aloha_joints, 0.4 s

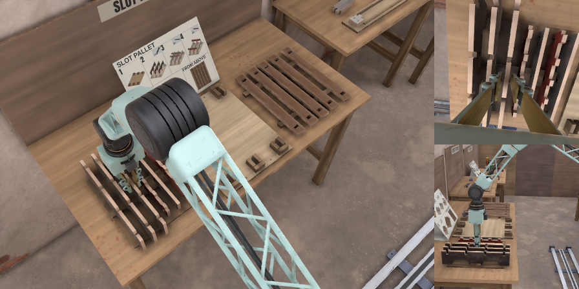R joints 0 55 87 0 37 0, 910 8 895, 0 0 -100, -1 -100 0, 25. Torso joints 221. Base. Camera 181 231 2171, 43 -37 -83, -64 -77 1
[-0.007, 0.966, 1.524, 0.007, 0.653, 0.008, 0.14, 0.221, 0.000, 0.000, 0.000]

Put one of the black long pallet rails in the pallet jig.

[-0.009, 0.963, 1.531, -0.001, 0.642, 0.016, 0.00, 0.221, 0.000, 0.000, 0.000]
